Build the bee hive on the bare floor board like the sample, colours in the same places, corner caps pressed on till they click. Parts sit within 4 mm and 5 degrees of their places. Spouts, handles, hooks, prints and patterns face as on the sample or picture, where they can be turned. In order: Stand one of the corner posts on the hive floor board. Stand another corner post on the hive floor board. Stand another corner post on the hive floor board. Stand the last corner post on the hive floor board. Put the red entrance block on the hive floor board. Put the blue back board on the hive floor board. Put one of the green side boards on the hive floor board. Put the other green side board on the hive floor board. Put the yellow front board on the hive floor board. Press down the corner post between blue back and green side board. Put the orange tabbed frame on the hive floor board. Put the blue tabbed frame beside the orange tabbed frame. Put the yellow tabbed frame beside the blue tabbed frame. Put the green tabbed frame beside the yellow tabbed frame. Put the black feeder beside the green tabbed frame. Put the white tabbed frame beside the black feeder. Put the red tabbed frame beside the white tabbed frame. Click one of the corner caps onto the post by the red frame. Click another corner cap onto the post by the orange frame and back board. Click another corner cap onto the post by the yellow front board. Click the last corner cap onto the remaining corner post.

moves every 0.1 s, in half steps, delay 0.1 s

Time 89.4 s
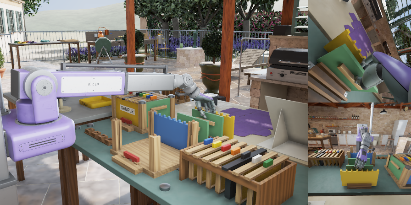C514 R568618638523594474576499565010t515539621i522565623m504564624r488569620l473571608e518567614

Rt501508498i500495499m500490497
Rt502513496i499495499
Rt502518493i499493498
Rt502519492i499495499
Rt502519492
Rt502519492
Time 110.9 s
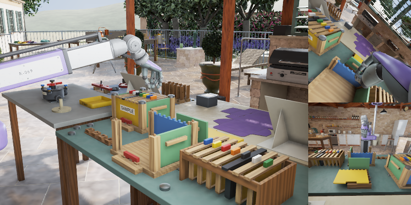C514 R494569597501600501576499566000t516542621i521554621m504551620r488569620l473571608e455524566

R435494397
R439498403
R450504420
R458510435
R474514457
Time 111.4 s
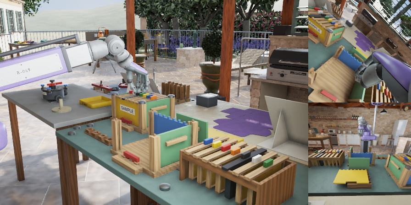C514 R480569574501600501576499565000t516542621i521554621m504551620r488569620l473571608e439525546

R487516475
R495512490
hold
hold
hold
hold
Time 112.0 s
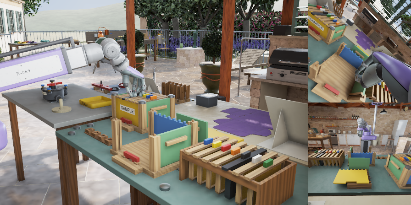C514 R477572570500600500576500565000t516542621i521554621m504551620r488569620l473571608e435527541

hold
hold
R500500500
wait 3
R498484499t499493501i500506502m500509503r500491500l500492500
R498472499t499489501i500510502m500513503r500495500l500495500
R500466497t500487501i500513502m500515503r500500499l500501500
R500470497t500490500i500510501m500510501r500505500l500505500
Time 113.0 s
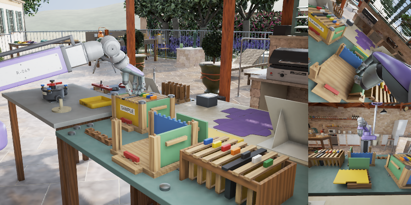C514 R477569570500600500576500565011t515535622i521561622m504561622r488563620l473565608e435526541

R500480497
Rt500497500i500502500r500502500
R500498500
hold
hold
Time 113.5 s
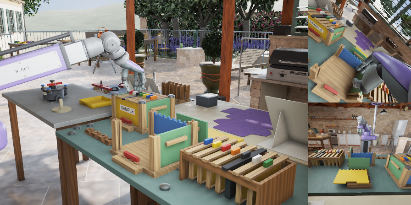C514 R477566570500600500576500565026t515527622i521568623m504568623r488568619l472570608e436522541

B503499500
B513496500
B526491500
B539486500
B549483500
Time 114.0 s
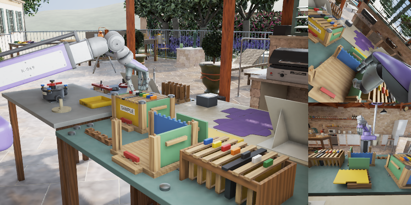C514 R484566573501600500576499565026t515527622i521568623m504568623r488568619l472570608e441522543

B556481500
B557480500
B555480500
B549483500
B538487500
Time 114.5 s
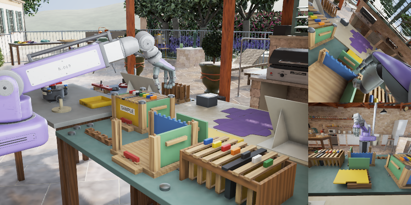C514 R512566584500600500576500565026t515527622i521568623m504568623r488568619l472570608e468522553

B526491500
B512496500
hold
hold
hold
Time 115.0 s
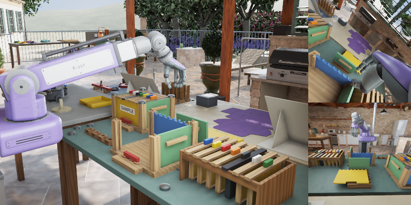C514 R521566587500600500576500565026t515527622i521568623m504568623r488568619l472570608e479522558

hold
hold
hold
R505508507
R513520516
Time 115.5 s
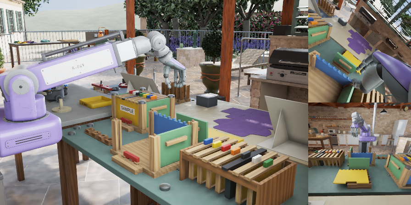C514 R521566587500600500576500565026t515527622i521568623m504568623r488568619l472570608e479522558

R527540533
R538556545
R549570560
R553578567
R556584569
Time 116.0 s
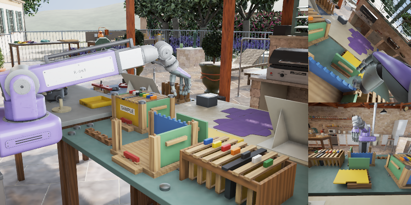C514 R529579598500600500576500565026t515527622i521568623m504568623r488568619l472570608e486531566

R556584569500502500500
R555582568
R550572561
R542560552
R533550541
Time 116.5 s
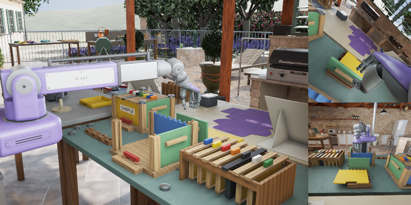C514 R542598614499600499577501564026t515527622i521568623m504568623r488568619l472570608e500547581

R522534530
R514522517
R508508507
hold
hold
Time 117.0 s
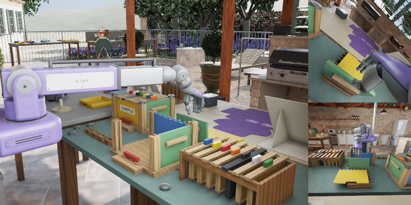C514 R547605620499600500577501564026t515527622i521568623m504568623r488568619l472570608e506554587

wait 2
R498498499
R497500497
R494504495503500497500
R492514491505500494500
R491528489507498492500
R491540489507498492500
